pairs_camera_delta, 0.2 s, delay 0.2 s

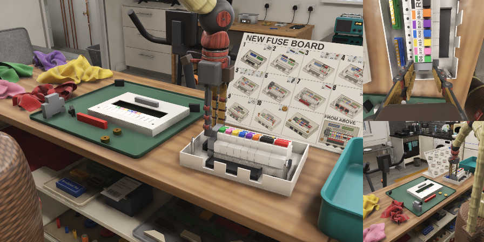R 82 10 926, 1 91 42, -47 37 -80, 43. Base. Camera 480, 0 -91 -42

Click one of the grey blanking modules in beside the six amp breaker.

position x=-2 y=+16 z=+8 rotation rx=-0.1 ry=+0.2 rz=+0.4 grip=-14 | base forward=+0 left=+0 turn_left=+0.0
